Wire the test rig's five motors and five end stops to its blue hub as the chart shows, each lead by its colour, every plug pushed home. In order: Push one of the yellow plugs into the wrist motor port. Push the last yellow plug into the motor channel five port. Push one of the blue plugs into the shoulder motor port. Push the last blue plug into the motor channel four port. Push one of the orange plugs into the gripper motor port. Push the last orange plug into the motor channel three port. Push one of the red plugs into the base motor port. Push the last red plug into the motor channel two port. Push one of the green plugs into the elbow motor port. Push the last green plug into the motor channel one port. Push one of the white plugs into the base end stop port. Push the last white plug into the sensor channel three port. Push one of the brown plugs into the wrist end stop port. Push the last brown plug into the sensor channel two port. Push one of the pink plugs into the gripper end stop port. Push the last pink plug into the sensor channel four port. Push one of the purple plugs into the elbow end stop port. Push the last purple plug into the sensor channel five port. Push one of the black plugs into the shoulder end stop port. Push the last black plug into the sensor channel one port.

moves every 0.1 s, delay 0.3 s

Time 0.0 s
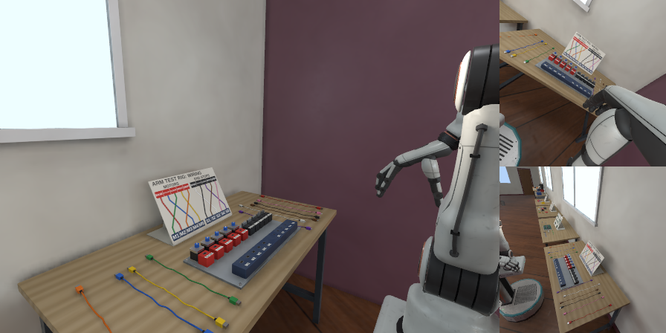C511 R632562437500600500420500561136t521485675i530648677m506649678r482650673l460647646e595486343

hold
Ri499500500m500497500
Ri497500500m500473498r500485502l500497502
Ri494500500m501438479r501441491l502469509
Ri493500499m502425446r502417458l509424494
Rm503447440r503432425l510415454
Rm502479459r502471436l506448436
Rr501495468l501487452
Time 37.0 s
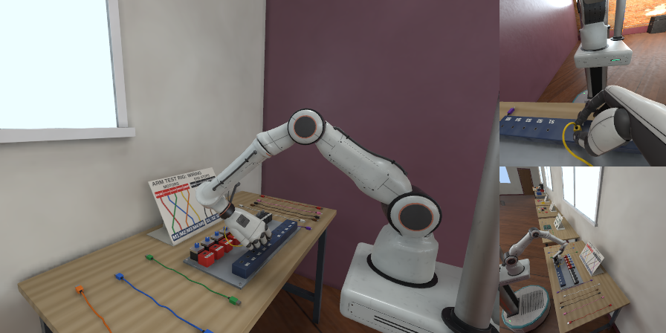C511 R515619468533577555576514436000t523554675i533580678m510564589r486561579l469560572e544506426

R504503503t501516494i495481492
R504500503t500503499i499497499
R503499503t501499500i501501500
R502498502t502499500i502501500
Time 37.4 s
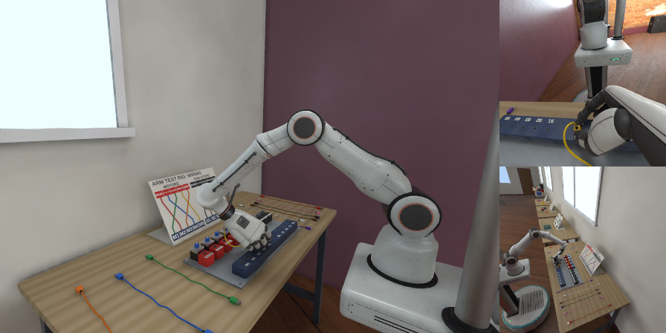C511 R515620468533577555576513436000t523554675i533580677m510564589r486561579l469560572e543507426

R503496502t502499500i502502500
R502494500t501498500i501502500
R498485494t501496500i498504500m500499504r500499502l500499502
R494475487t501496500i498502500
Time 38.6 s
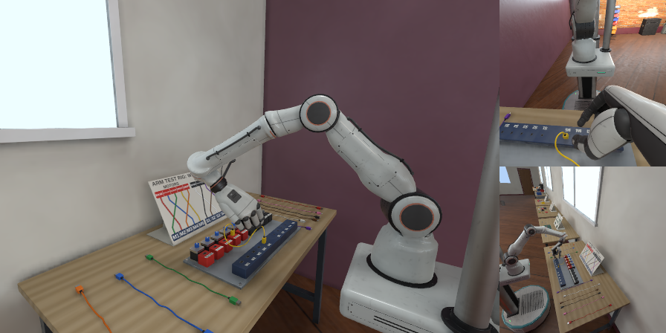C511 R504595458526584548570518431007t522546677i525587678m509562603r486557589l469557580e550497421

R436496490481519534500r500501502
R434499489482518532500l500499501
R432501488484518531500l501499501
R431503486486517529500l501499501
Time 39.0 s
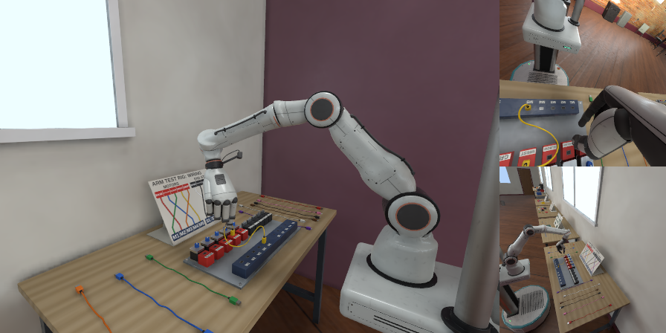C511 R476593453490597521536523409008t522545677i522588678m509561605r486556593l469557583e556494427

R431505485488517527500l501499501
R431506485490517525500t500499500
R430508484493518523500
R430510483495518520500
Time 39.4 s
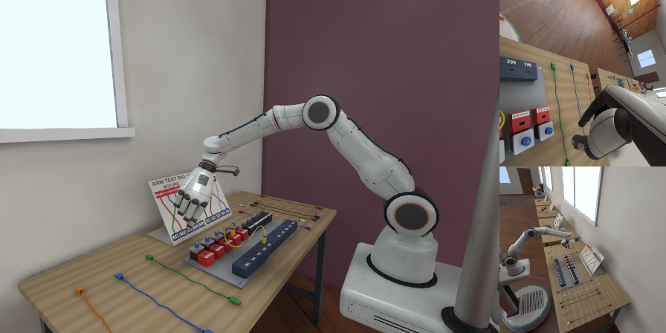C511 R444593448455589509503511401008t522545677i522588678m509561605r486557594l470556584e556496431

R430512483497518518500
R431514483498517517500
R434515483499517516500
R439516484500516514500
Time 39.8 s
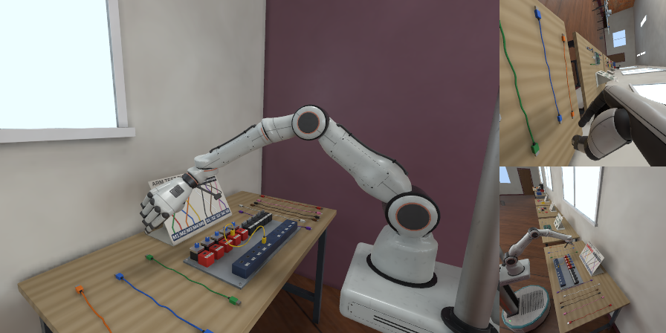C511 R416596443436576515478500402008t522545677i522588678m509561605r486557594l470555584e548503430

R453513487500512511500
R468509492501508508500
R484502497501504506500
hold
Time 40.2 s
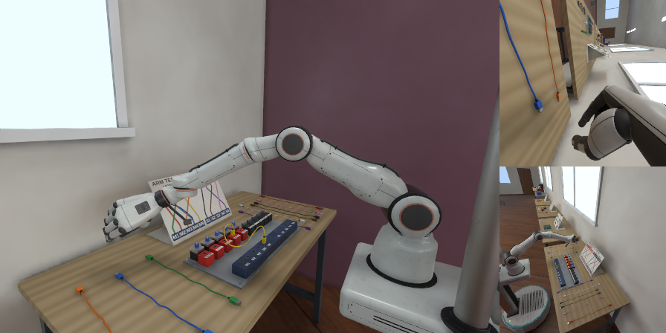C511 R384603438429562532453492412008t522545677i522588678m509561605r486557594l470555584e535518425

hold
hold
R511513495
R524527489
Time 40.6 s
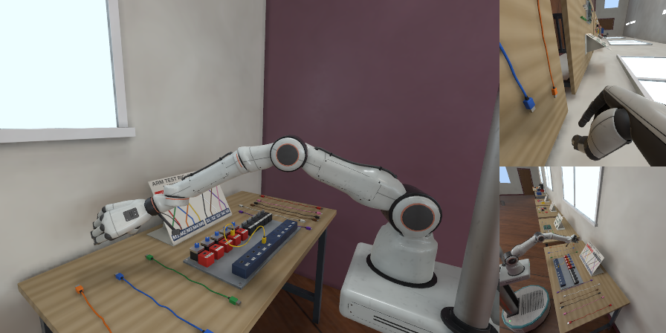C511 R377605437427558537449491414008t522545677i522588678m509561605r486557594l470555584e531525422

R534541482500499501500
R537546481
R532547485
R521537490
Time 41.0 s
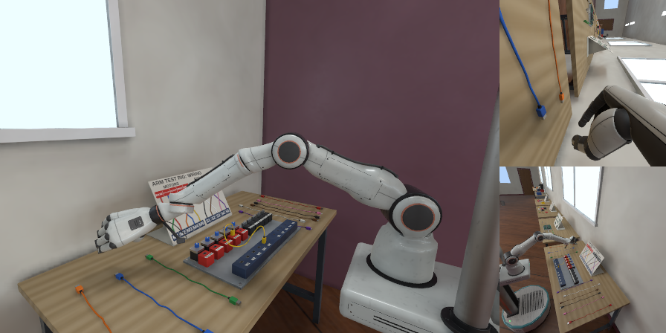C511 R384613433426557536450490414008t522545677i522588678m509561605r486557594l470555584e532523421

R510527495
R505519498
R502509500499500500500t501500500
hold
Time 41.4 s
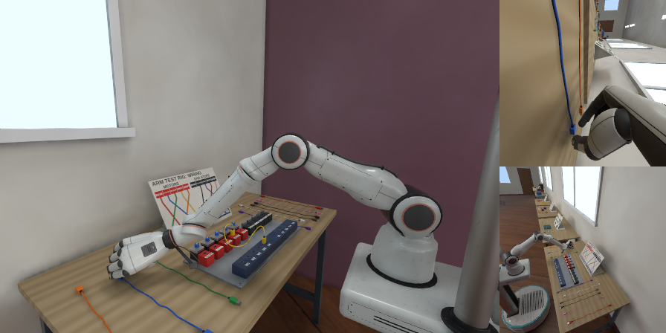C511 R394631427426557536450490414008t522545677i522588678m509561605r486557594l470555584e531523419

Rt506499501
Rt508499501
Rt507502501i500497500
Rt506505500i500495500
Rt505505500
Rt505506500i500494500
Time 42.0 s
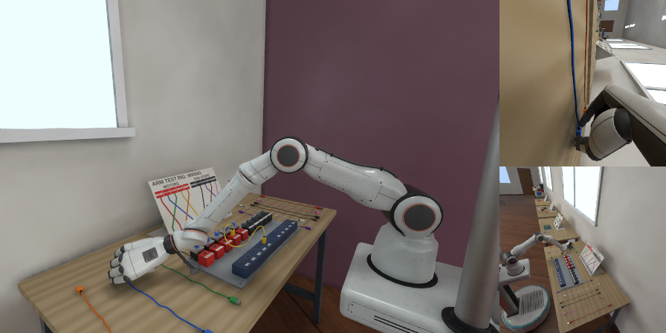C511 R395633426426556536450489414007t516546676i522588678m509561605r486557594l470555584e530525419

Rt505506500i501493500
Rt505506500i501493499
Rt505504499i501494498
Rt505511497i502488496m500500497r500500497l500501497
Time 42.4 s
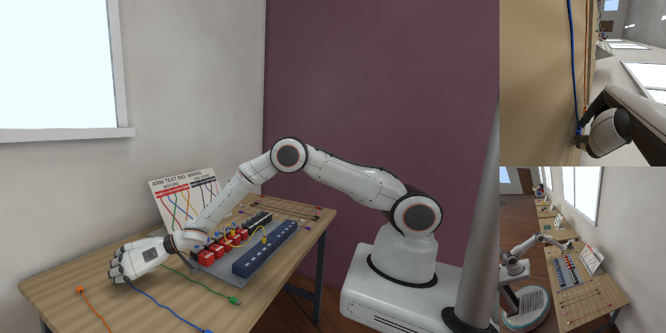C511 R395633426425556536450489414003t516548677i522585679m509561605r486557594l470555584e530525419

R502505501500500499500t506517494i503481493m500500495r500500496l501500496
Rt506518494i504480493r500500496l501501496
Ri504479493m500500495r500500496l501501496
Rt505517495m500500496r500500496
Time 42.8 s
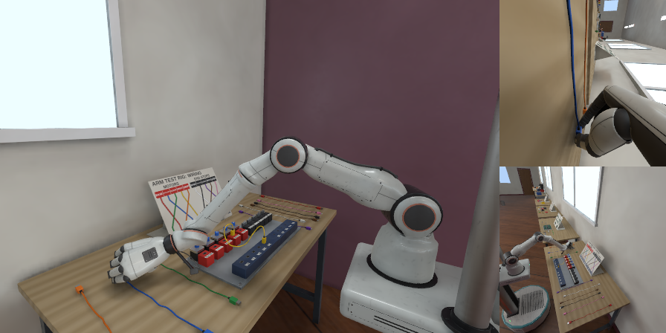C511 R394633426425556536450489414001t517550677i522583679m509562604r486557593l470555584e530526419

Ri503480493m500500496r500501496l500501497
Rm500500496r500501496l500501497
hold
Rm500500496r499501496l500501497
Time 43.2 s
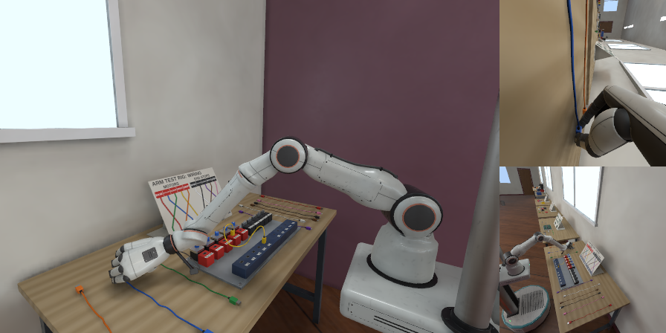C511 R394633426425555536451489414000t518551676i523582679m509562598r486557587l470557578e530526420

R503504501t505520494i504477492m500500496l500501497
R503498501t506522493i505475490m500501496r499501497
R503489501t506523493i505474490r500502498l500501499
R502470501t505523492m500501498
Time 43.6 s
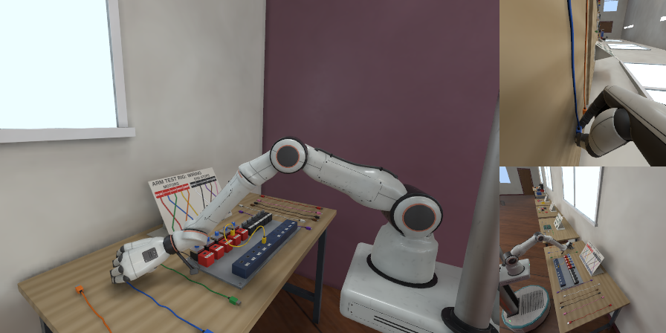C511 R394633426425556536451489414000t517551676i522582679m509562593r486558582l469558574e530526420

R501450501m500501499r500502499
R502434500
R503424499t506521493i502478491
R507419497t506524492i502475490
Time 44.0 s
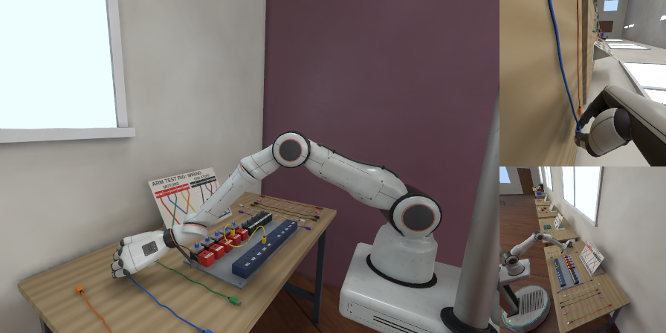C511 R395625426425556536450489414000t517551676i525581679m509564589r486560580l469560573e532521419

R513421494
R521426489
R528432484
R536439480
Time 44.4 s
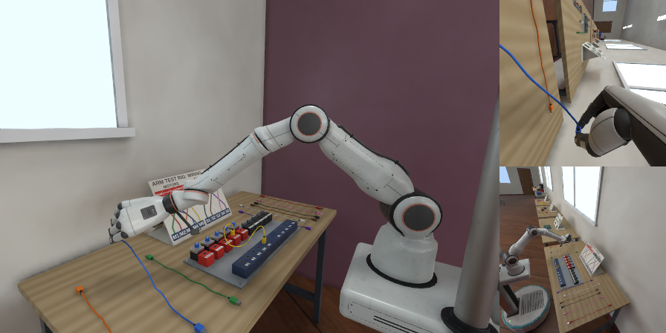C511 R397593425425556536450489414000t517551676i524581679m509564589r486561580l469560572e543504417

R543445476
R552452470
R558459467
R557467467
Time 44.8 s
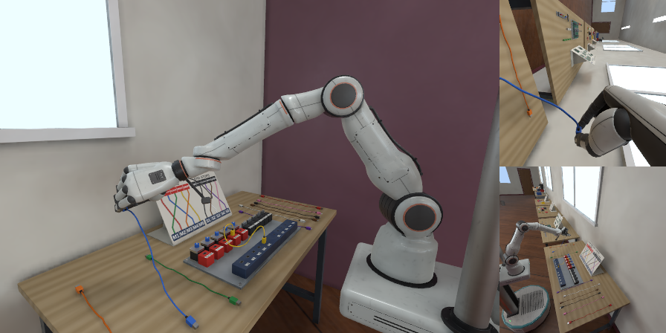C511 R409566417425556536451489414000t517551676i523581679m509564589r486561580l469560573e561487411

R553471470
R546477474
R539480478
R530483483
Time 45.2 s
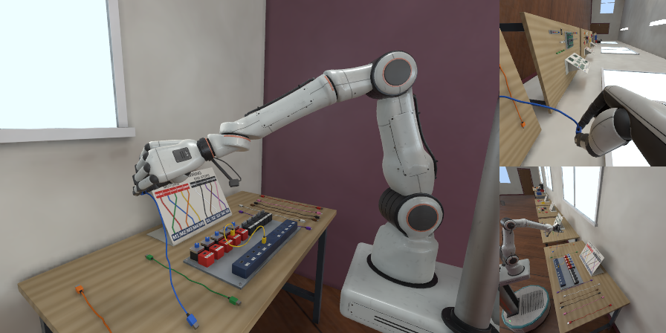C511 R432549402425556536451489414000t517551676i523581679m509564589r486561580l469560573e586474405

R523484488
R514484493
R508482497499500499500
R502478504494502501500
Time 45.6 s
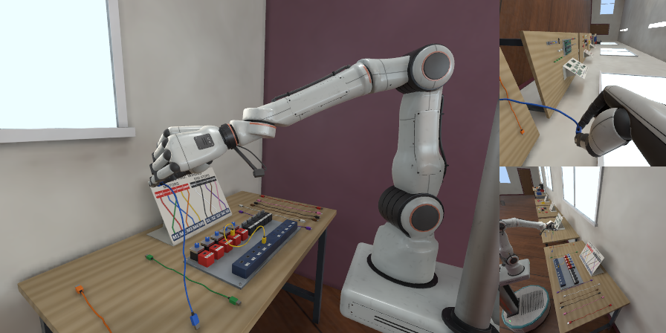C511 R447540393425556536450489414000t517551676i523581679m509564589r486561580l469560573e605471403

R499476511489505503500t506518495i503482494l500500499
R493477519485507504500t506511497i502488496m500500499r499501499
R488480524483508505500t506513497i502487496
R482485531482509505500t504516495i502485494l501500500
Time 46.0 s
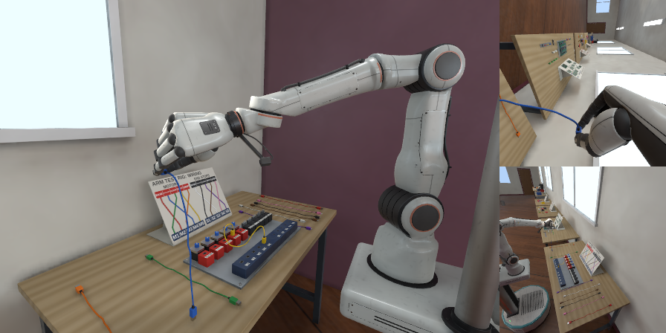C511 R449533392425557535449486415000t517551676i523581679m509564589r486561580l469560573e611471403

R477490536481511505500t503519494i502482494
R474495539481513505500t503521493i503480493m500500501
R473498541482513506500t504523492i504478492
R472500543482514507500t505525491i504476490
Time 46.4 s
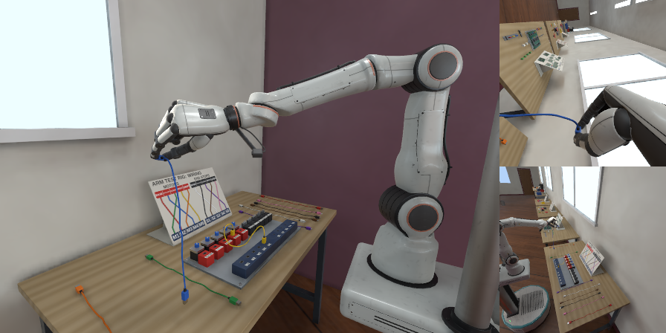C511 R443525403425560529441460430001t519550677i523581678m509564588r485561579l468560572e610471403

R470501544483515507500
R470502544484516507500
R469502546484517508500
R468502547485518509500
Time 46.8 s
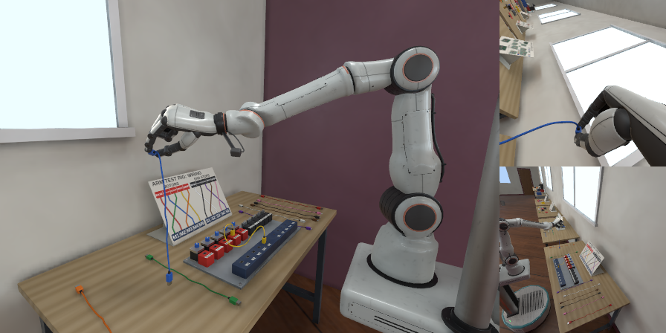C511 R432525421425561526434438457001t518551677i523581678m509564589r485561579l469560572e599472405

R467503547485519509500
R466503548485520509500
R466503548486520509500
R466503547487520509500
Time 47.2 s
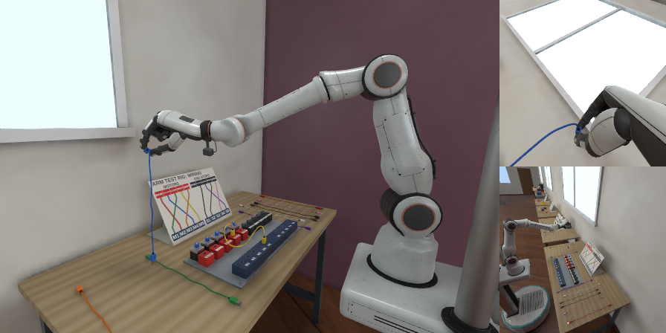C511 R418526441426560529435424491001t518550677i523581678m509564589r485561579l469560572e585475409

R467503546486521508500
R468504544485521508500
R469504542484521509500
R471506540484519508500
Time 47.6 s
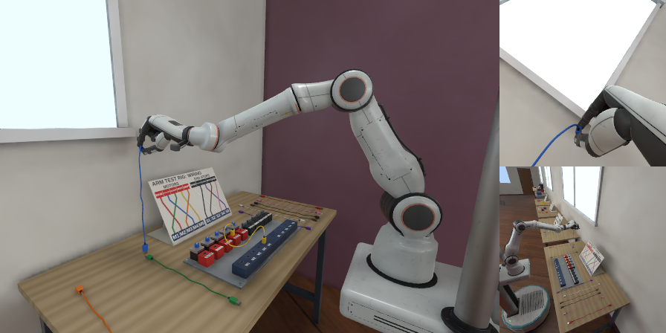C511 R403527463428559536447419526001t518550677i523581678m509564589r485561579l469560572e568483413

R475505534484517508500
R479504530484515508500
R483505523486511507500
R487504519487508506500
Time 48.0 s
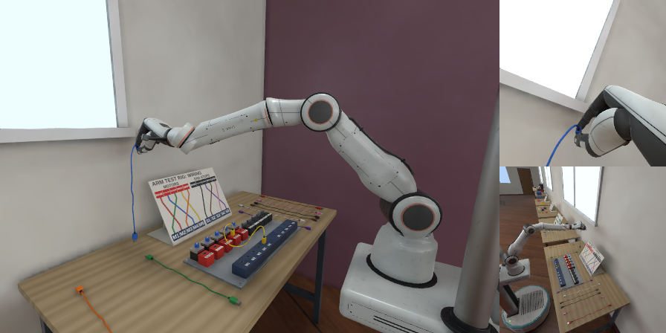C511 R391529482431560541468425558001t518550676i523581678m509564589r485561579l469560572e550496417

R491503513491505505500
R495501507496503504500
R501503502499502502500
R507507498t504518494i503483494m500500499
